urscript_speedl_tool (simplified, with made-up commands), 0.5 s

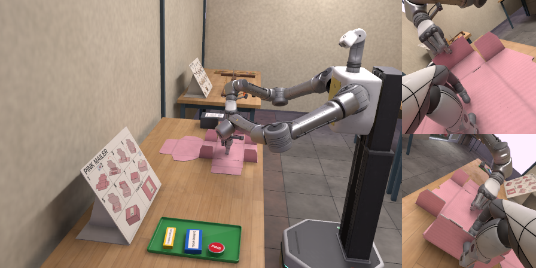R 200 703 1985, -1 100 -6, -15 -6 -99, 0, tips 18 41 122, 20 56 122, 7 47 73, -11 44 65. L 167 774 1785, 3 97 23, -13 23 -96, 10, tips 17 -32 122, 18 -70 124, 7 -47 80, -11 -43 71. Base. Camera 784, 1 36 93, 100 -3 0

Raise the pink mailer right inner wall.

right: speedl(in_tool([0.001, 0.078, -0.067, 0.26, 0.00, -0.01]), a=5)
right: rq_move(255)
right: set_thumb([0.000, 0.000, -0.001])
right: set_index([0.000, 0.000, -0.002])
right: set_middle([0.000, 0.002, -0.008])
right: set_ring([0.000, 0.003, -0.008])
left: speedl(in_tool([0.000, 0.000, 0.000, 0.00, 0.00, 0.00]), a=5)
left: rq_move(207)
left: set_thumb([0.000, 0.002, 0.001])
left: set_index([0.000, 0.000, 0.000])
left: set_middle([0.000, 0.000, 0.000])
left: set_ring([0.000, 0.000, 0.000])
set_base([0.000, 0.000, 0.000])
